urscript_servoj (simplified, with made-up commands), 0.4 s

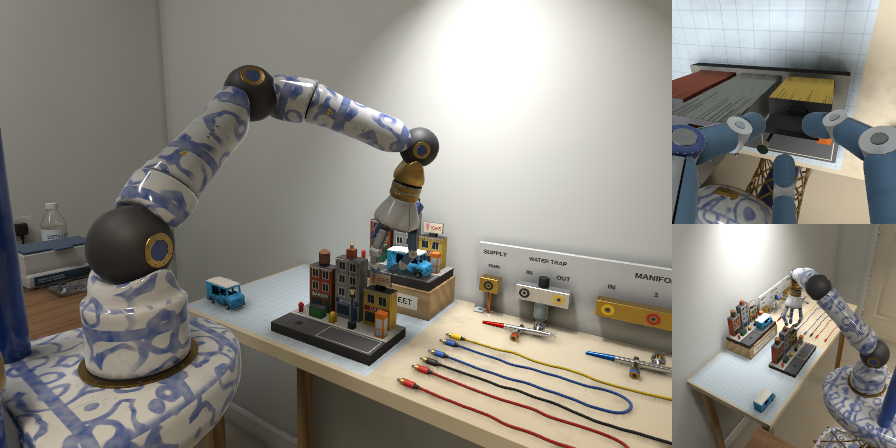R joints -14 44 -57 89 48 82 64, 518 -125 957, -3 27 -96, -45 -86 -23, 33, tips 0 -25 146, 21 12 146, -22 13 147. Torso joints 501. Base. Camera -205 -575 1206, 77 61 -19, 62 -78 1
servoj([-0.2482, 0.7671, -0.9970, 1.5547, 0.8328, 1.4296, 1.1207])
rq_move(195)
set_thumb([0.000, -0.025, 0.146])
set_index([0.021, 0.012, 0.146])
set_middle([-0.022, 0.013, 0.147])
set_torso([0.501])
set_base([0.000, 0.000, 0.0000])

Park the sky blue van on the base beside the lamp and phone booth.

servoj([-0.2465, 0.7497, -0.9652, 1.4367, 0.7352, 1.5038, 0.9992])
rq_move(180)
set_thumb([0.000, -0.031, 0.146])
set_index([0.026, 0.015, 0.146])
set_middle([-0.026, 0.015, 0.146])
